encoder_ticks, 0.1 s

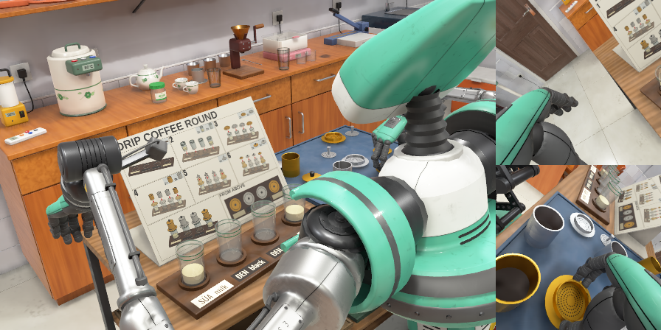R joints 78 84 -72 84 125 -84 -89, 439 -439 43, 0 0 -100, 9 100 0, 55, tips 15 11 125, 24 81 125, 6 80 125, -10 40 59, -21 39 53. L joints 114 114 -69 124 98 -84 11, 350 446 243, 0 0 -100, -100 1 0, 96, tips 15 12 123, 21 -106 124, 4 -106 125, -13 -107 122, -28 -104 102. Torso joints 200. Base. Camera -327 652 685, 72 -55 -43, -63 -77 -7
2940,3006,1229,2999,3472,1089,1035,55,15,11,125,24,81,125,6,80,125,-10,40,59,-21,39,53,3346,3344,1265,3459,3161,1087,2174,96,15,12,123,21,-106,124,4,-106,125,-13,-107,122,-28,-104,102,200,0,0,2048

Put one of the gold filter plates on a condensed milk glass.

2975,3011,1269,3028,3465,1041,1099,40,16,36,120,23,69,124,6,70,123,-10,41,57,-21,40,52,3346,3345,1264,3459,3161,1088,2173,96,15,12,123,21,-106,124,4,-106,125,-13,-107,122,-28,-104,102,200,0,0,2048
